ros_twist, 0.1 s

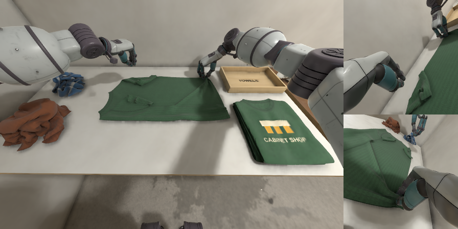R 933 -218 21, 1 2 -100, 3 100 3, 0, tips 21 40 153, 30 60 154, 8 61 154. L 867 224 155, 39 -2 -92, -79 50 -35, 0, tips 19 -52 152, 31 -64 154, 6 -64 154. Base. Head 0 52. Camera 234 0 495, 62 0 -79, 0 -100 0

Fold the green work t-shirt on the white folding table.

right_twist: {linear: {x: 0.000, y: 0.000, z: 0.000}, angular: {x: 0.00, y: 0.00, z: 0.00}}
right_gripper: {position: 0.000}
right_thumb: {thumb_x: 0.000, thumb_y: 0.000, thumb_z: 0.000}
right_index: {index_x: 0.000, index_y: 0.000, index_z: 0.000}
right_middle: {middle_x: 0.000, middle_y: 0.000, middle_z: 0.000}
left_twist: {linear: {x: 0.000, y: 0.000, z: 0.000}, angular: {x: 0.00, y: 0.00, z: 0.00}}
left_gripper: {position: 0.000}
left_thumb: {thumb_x: 0.000, thumb_y: 0.000, thumb_z: 0.000}
left_index: {index_x: 0.000, index_y: 0.000, index_z: 0.000}
left_middle: {middle_x: 0.000, middle_y: 0.000, middle_z: 0.000}
cmd_vel: {linear: {x: 0.000, y: 0.000}, angular: {z: 0.00}}
head: {pan: 0.00, tilt: 0.00}
